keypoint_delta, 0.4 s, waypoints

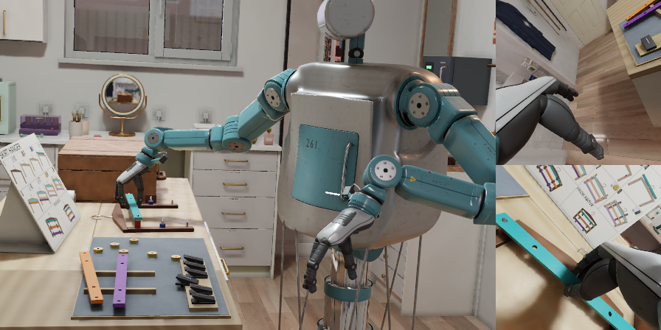R -348 482 2147, 13 99 -1, -95 12 -30, 19, tips 16 25 126, 21 60 125, 5 60 124. L 180 404 1248, 0 100 0, 78 0 63, 96, tips 15 12 123, 21 -106 124, 4 -106 125. Base. Camera 530, 1 15 99, 100 -5 0

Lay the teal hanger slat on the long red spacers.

R500504500486502495514498504t500505499i500501500m500501501 L500500500
